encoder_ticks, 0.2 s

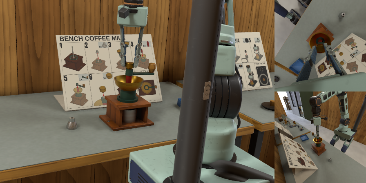R joints 26 19 27 92 -9 71 -143, 510 -41 228, 0 0 -100, 56 83 0, 29. Torso joints 248. Base. Camera -557 526 506, 83 -47 -31, -47 -88 7
2345,2267,2356,3098,1944,2852,417,29,248,0,0,2048

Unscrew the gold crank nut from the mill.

2368,2271,2386,3098,1933,2853,244,39,248,0,0,2048
